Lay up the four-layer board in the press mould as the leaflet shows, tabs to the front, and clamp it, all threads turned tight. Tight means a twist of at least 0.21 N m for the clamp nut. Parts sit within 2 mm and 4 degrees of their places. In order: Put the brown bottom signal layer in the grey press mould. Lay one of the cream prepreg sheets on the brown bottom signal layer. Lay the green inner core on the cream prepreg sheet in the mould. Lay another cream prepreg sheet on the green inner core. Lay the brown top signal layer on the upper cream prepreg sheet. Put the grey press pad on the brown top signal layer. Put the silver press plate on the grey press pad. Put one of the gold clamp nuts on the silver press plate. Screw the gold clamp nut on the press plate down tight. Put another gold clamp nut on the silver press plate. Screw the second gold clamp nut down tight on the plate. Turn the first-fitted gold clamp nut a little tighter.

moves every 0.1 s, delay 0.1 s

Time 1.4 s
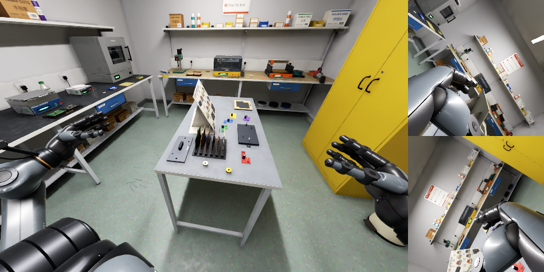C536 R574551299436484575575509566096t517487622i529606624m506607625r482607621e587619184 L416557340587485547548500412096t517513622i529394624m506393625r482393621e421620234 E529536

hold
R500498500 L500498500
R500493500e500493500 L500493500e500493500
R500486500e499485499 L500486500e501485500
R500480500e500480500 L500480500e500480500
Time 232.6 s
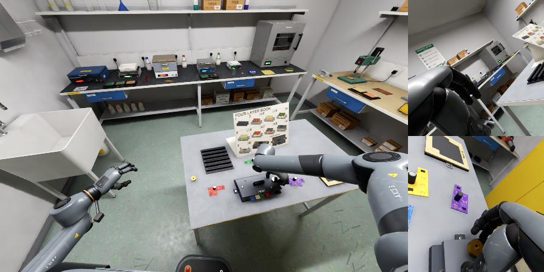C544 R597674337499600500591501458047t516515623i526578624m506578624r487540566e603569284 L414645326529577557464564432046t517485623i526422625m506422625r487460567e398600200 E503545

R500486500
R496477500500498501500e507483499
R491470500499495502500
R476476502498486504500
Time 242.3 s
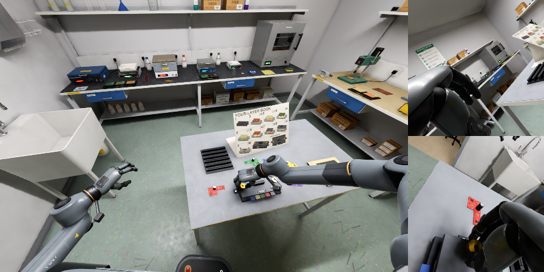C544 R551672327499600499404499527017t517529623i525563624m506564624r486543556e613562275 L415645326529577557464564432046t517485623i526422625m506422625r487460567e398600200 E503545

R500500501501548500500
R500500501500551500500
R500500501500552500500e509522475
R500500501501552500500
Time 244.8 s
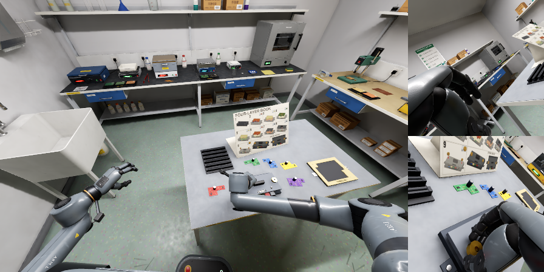C544 R552673328500600500564500577025t517523624i525565624m506566624r486543556e610588265 L415645326529577557464564432046t517485623i526422625m506422625r487460567e398600200 E503545

R499499499500446501500t499499499e526464489
R499500498499445501500
R499500498499445501500
R499499498499445501500i500501500r500499502e509471502
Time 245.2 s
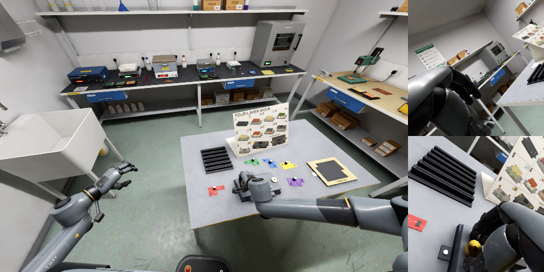C544 R551673328500600500488500599029t516522622i525568624m506568624r486543556e618574262 L415645326529577557464564432046t517485623i526422625m506422625r487460567e398600200 E503545

R500499498500446501500t500501501m500501500r500499505
R501499498500445501500i500502500r500497507
R501499498499445501500r500498507
R501499500499445501500r500499505e480483534
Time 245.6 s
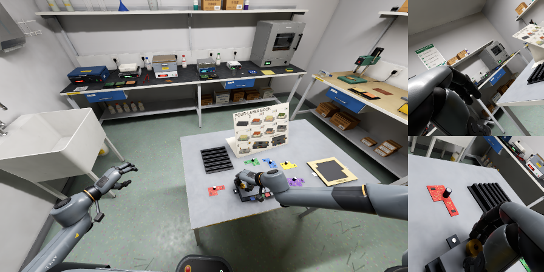C544 R551673327500600501419499559029t516523623i526569624m506569624r487541562e616563272 L415645326529577557464564432046t517485623i526422625m506422625r487460567e398600200 E503545

R501499500499446500500r500500503
R502500498499445499500r500500502
R502499498499445500500
R501499498498446500500
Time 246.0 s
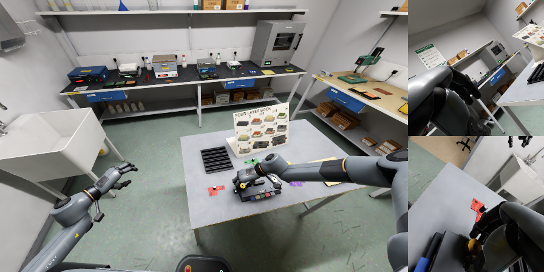C544 R551673327499600501402499482029t516523623i526570624m506569624r487540566e604563284 L415644326529577557464564432046t517485623i526422625m506422625r487460567e398600200 E503545

R501499499498446499500
R501500500499446499500
R501499500499446499500
R501499499499446499500
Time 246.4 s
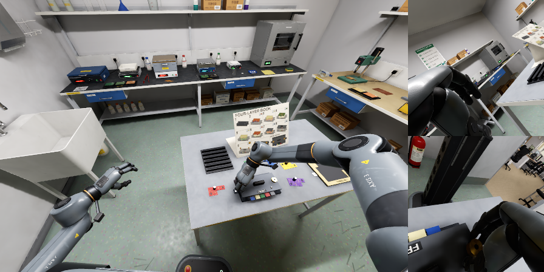C544 R551673327498600500445500416029t516523623i526570624m506569624r487540567e588566295 L415645326529577557464564432046t517485623i526422625m506422625r487460567e398600200 E503545

R501499500499446499500
R501500500499445499500e470500511
R501500500499446499500
R501499500499446499500e479490508
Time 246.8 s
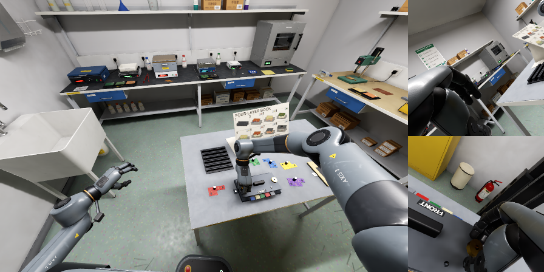C544 R551673327498600500523500403029t516523623i526570624m506569624r487540567e575565300 L415645326529577557464564432046t517485623i526422625m506422625r487460567e398600200 E503545

R501499500499446499500e485488506
R501499500500445499500
R501499500500445498500e492484504
R501499500499447498500
